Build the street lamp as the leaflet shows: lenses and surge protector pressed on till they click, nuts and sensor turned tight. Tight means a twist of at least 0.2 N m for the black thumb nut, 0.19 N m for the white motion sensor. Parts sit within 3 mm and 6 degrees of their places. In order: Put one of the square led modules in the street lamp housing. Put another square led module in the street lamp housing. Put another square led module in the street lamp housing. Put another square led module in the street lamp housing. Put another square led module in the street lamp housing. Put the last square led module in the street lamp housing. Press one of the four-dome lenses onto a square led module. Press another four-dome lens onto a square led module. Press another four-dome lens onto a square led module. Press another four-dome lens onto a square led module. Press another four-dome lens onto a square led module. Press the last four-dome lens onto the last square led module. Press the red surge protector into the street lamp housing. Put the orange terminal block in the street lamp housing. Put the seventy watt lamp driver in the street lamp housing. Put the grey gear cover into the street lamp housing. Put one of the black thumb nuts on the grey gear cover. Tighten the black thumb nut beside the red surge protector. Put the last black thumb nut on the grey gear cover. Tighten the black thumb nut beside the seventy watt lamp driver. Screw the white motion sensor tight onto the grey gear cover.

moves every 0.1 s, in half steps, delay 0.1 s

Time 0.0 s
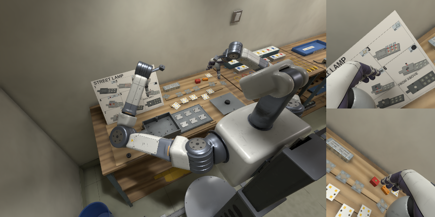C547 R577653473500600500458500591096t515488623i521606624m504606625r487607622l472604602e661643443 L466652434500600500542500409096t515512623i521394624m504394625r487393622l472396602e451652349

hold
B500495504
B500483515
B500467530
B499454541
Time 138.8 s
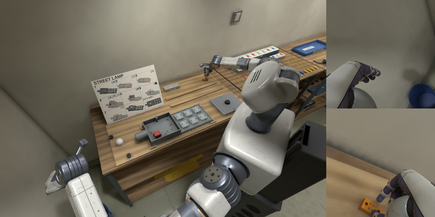C547 R583703531500600500489500599006t516532623i516563624m506543573r490540565l479539559e649635455 L402664303500600500600500495096t515512623i521394624m504394625r487393622l472396602e473647239

R500510498t500506499i500495499m500500499r500500498l500500499
Rt499495502i499506502m500500502r500500501l500500501
Rt500501500i500499500m500501500r500500499l501500500
Rt501506498i501493498m500500497r500500497l501500498
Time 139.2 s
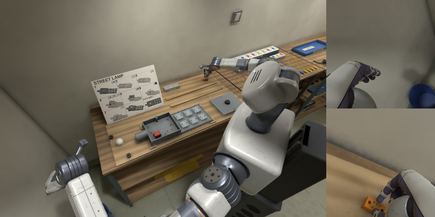C547 R583705531500600500489500599006t515532624i516564625m506543574r490540565l479539559e649635455 L402664303500600500600500495096t515512623i521394624m504394625r487393622l472396602e473647239

Rt501507498i501493498m500500497r500500497
Rt500504499i500496499m500500497r500500497
Rt500502500i500498500m500500497r500501498l500501498
Rt500503499i500496499r500501498
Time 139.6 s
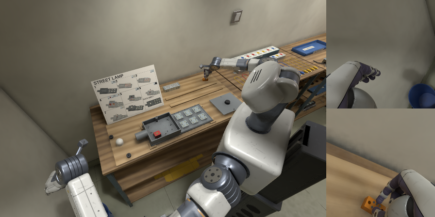C547 R583705531500600500489500599000t516537623i516559624m506544570r490540562l479540556e649635455 L402664303500600500600500495096t515512623i521394624m504394625r487393622l472396602e473647239

Rt500504499m500500497r500501498l500501498
Rt500505498i501494498r500501498l500501498
Rt500507498i501493498m500501498r500501498
R498500500t501508497i502492497m500501498r500501498l500500498
R495488491t501509497i502491497r500501498
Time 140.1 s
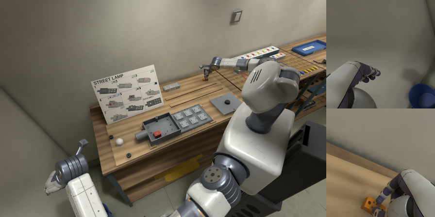C547 R583704531500600500489500599000t516537623i516559624m507545566r490542559l478541553e649635455 L402664303500600500600500495096t515512623i521394624m504394625r487393622l472396602e473647239

R486476478t501510497i502490497m500500498r500501498l500500498
R469464450500498500500t501510496i501490496m500500498l500501499
R453460422500496500500r500501498l500501499
R443462401500494500500
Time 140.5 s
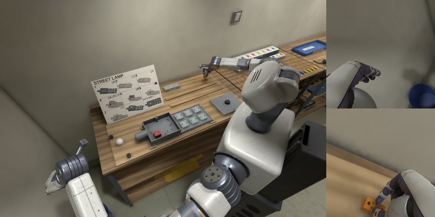C547 R578699522500600500488500599000t515537623i516558624m507545564r490543557l478542552e651635454 L402664303500600500600500495096t515512623i521394624m504394625r487393622l472396602e473647239

R436464392500492500500t501511496m500500499
R434468390498492500500
R432470388498492500500
R433472386498492500500
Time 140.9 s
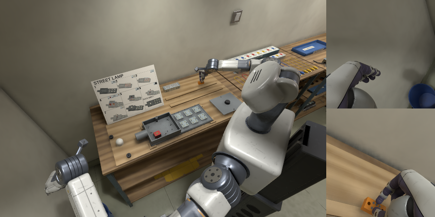C547 R565692501500600500483500599000t515537623i516558624m507545563r490543556l478542551e650634455 L402664303500600500600500495096t515512623i521394624m504394625r487393622l472396602e473647239

R433474386498490500500
R433476386498490500500e453486525 Le500502500
R433478386498490500500
R431478385498490500500
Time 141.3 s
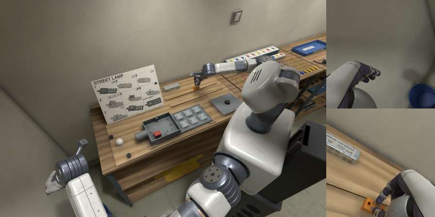C547 R552687478499600500477500597000t515537623i516558624m507545563r490543556l478542551e642632459 L402664303500600500600500495096t515512623i521394624m504394625r487393622l472396602e473647240

R431482385498492500500
R433484386498492500500
R431484385498490500500e390478526
R433486386498490500500e381472519
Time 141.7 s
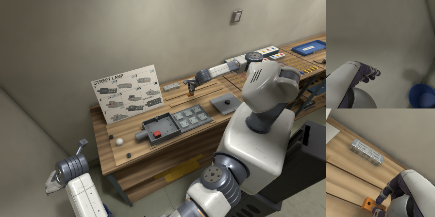C547 R539684456500600499471501596000t515537623i516558624m507545563r490543556l478542551e623629465 L402664303500600500600500495096t515512623i521394624m504394625r487393622l472396602e473647240

R431488383498490500500
R433494384498490500500
R431496383500490500500
R431500383500492500500
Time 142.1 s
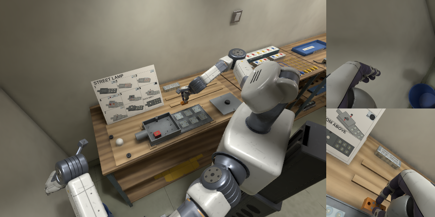C547 R525682433500600499465501594000t515537623i516558624m507545563r490543556l478542551e596625465 L402664303500600500600500495096t515512623i521394624m504394625r487393622l472396602e473647240

R431504383498492500500e352468459
R431512383498492500500e356446441
R433518386500492500500e363456432
R440536394500492500500e377498432
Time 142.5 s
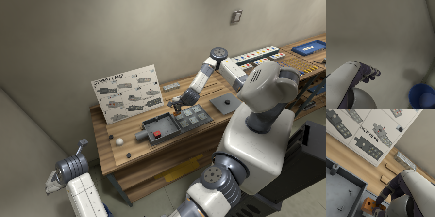C547 R512684410500600499460501592000t515537623i516558624m507545563r490543556l478542551e567618455 L402664303500600500600500495096t515512623i521394624m504394625r487393622l472396602e473647240

R446550407498494500500e398528440
R463558437498496500500e429534454
R480552467
R495534489500498502500
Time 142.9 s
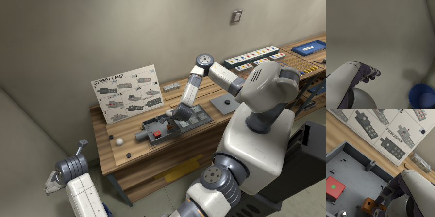C547 R504694397501600499457502590000t515537623i516558624m507545563r490543556l478542551e551623445 L402664303500600500600500495096t515512623i521394624m504394625r487393622l472396602e473647240

hold
hold
hold
hold
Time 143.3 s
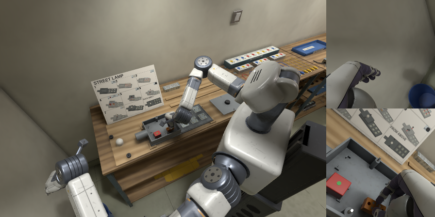C547 R504696396500600498457501590000t515537623i516558624m507545563r490543556l478542551e551624445 L402664303500600500600500495096t515512623i521394624m504394625r487393622l472396602e473647240

R498500502500502502500
R498500502500506504500
R500500502500508504500
R500500502500508504500
R500504502
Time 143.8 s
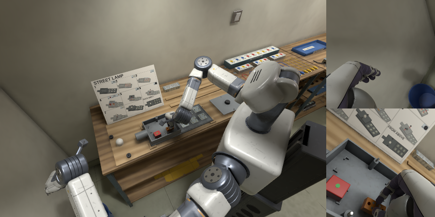C547 R503696397497600498461501592000t515537623i516558624m507545563r490543556l478542551e551625445 L402664303500600500600500495096t515512623i521394624m504394625r487393622l472396602e473647240

R498506502500502502500
R500510500
R500514500
R500516500
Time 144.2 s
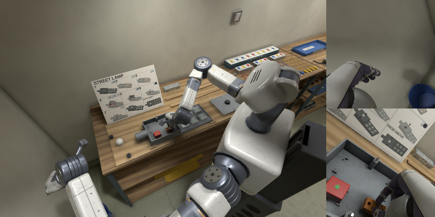C547 R503698397496600498462500592000t515537623i516558624m507545563r490543556l478542551e551626445 L402664303500600500600500495096t515512623i521394624m504394625r487393622l472396602e473647240

R500514500
R500512500
R500510500
R500508500
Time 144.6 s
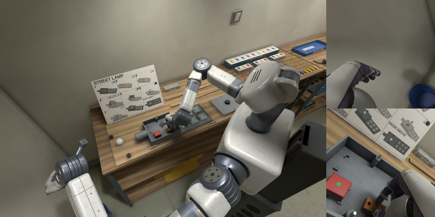C547 R503700397496600498462500592000t515537623i516558624m507545563r490543556l478542551e550628445 L402664303500600500600500495096t515512623i521394624m504394625r487393622l472396602e473647240

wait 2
R500500500
R500498500t502505498i501495498m500500502r500499502l501499501
R500496500t501496501i500503501m500499504r500499503l501498505
R500492500t500489502i499509502m500499509r500498508l500499505
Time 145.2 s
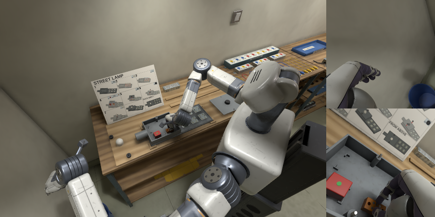C547 R503700397496600498462500592000t515537623i516559624m507545564r490543557l478541552e550628445 L402664303500600500600500495096t515512623i521394624m504394625r487393622l472396602e473647240

R500476500t500488502i499510502m500499506r500498507l500499504
R500456500i499507501
R500432500m500500502r500499503l500500502e509434495
R500420500t500499500l500500502e513420493
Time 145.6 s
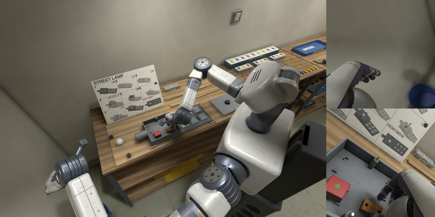C547 R503694397496600498462500592015t515526624i515568626m507543571r490540565l478540557e551622445 L402664303500600500600500495096t515512623i521394624m504394625r487393622l472396602e473647240

R500426498m500500502
R500446500m499500502l501499502
R500472502
Rm500500502
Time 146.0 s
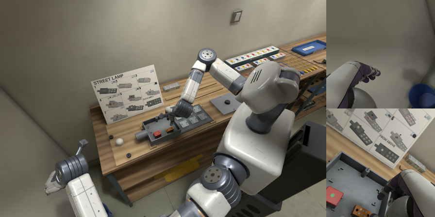C547 R503682397496600498462500592015t515525624i515569626m506543573r490540566l479539559e554613444 L402664303500600500600500495096t515512623i521394624m504394625r487393622l472396602e473647240

hold
R500500498
hold
Rt500499500i500501500
